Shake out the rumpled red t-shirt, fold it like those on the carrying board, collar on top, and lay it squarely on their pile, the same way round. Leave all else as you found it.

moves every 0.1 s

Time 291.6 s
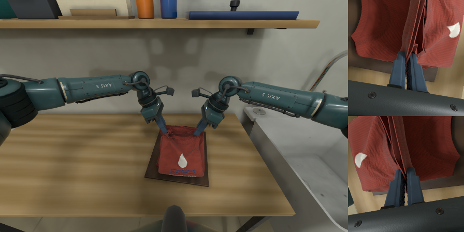C538 R522594347459591494511512599006e601541301 L492594351540591486490489401005e415534308 E500538

R501511515498500501500 L500511515
R502510514 L501510514498500500500
R501509513499500500500 L501509512
R501509512499500500500 L501509512499500500500
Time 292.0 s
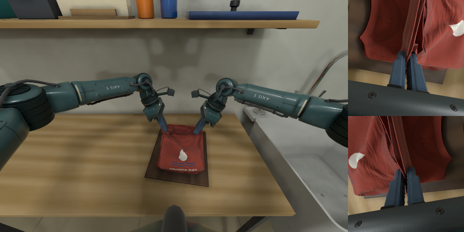C538 R523599354458590492510514598006e596544303 L493599357539590483490486402005e421537310 E500538

R501509512499500500500 L500509512
R501509512499500500500 L500509512499500501500
R500510512 L501510512
R501510512499501500500 L501510512499500500500
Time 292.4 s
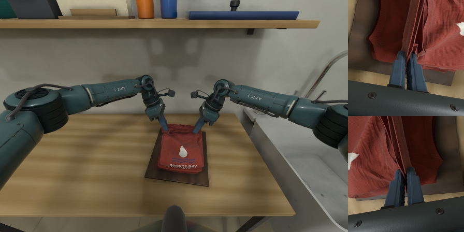C538 R523603359458590490510515598006e592546305 L493603362538590482490484402005e427541312 E500538

R501509511 L501509512499500500500
R501508510499500500500 L501508511499500500500
R500507509 L500506509499500500500
R501506508499500500500 L500505507499500500500
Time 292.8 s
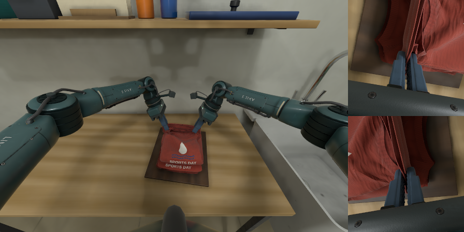C538 R523607363458590489510517598006e587548307 L493606366539590480490483402005e434544313 E500538

R500504505498500500500 L500504505499500500500
R501502503 L500503503499500500500
R500501502 L500501502499500500500
hold
